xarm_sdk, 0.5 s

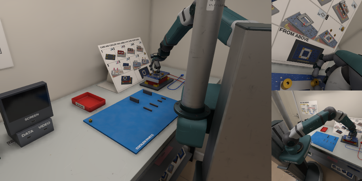R 674 400 67, 0 0 -100, 85 52 0, 4, tips 10 32 106, 27 60 109, 7 44 71. Base. Camera -473 200 478, 87 25 -43, 29 -96 2
arm.set_servo_cartesian([674.1, 399.8, 66.7, 179.9, -0.2, 121.5])
arm.set_gripper_position(39)
arm.move_thumb(10.1, 32.3, 106.4)
arm.move_index(26.7, 59.7, 108.6)
arm.move_middle(6.7, 43.8, 70.5)
base.move(0.0, 0.0, 0.0)

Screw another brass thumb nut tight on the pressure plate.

arm.set_servo_cartesian([674.1, 400.0, 66.5, 179.9, -0.3, 121.6])
arm.set_gripper_position(0)
arm.move_thumb(14.2, 40.3, 104.8)
arm.move_index(24.0, 50.3, 106.3)
arm.move_middle(6.7, 43.8, 70.6)
